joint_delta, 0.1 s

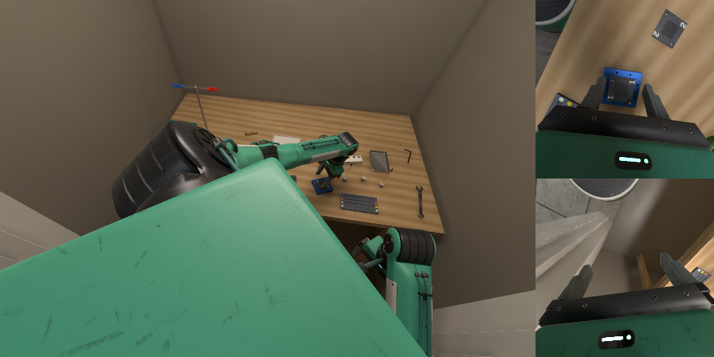R joints 18 -4 -49 101 13 -115 54, 419 66 1017, 0 0 -100, 0 100 0, 110. L joints 33 30 -30 51 37 -91 -13, 581 464 868, -26 7 -96, 25 97 1, 60. Torso joints 902. Camera 91 66 1683, 28 51 -81, 88 -48 0

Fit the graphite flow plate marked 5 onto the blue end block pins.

L466536519552517484506500
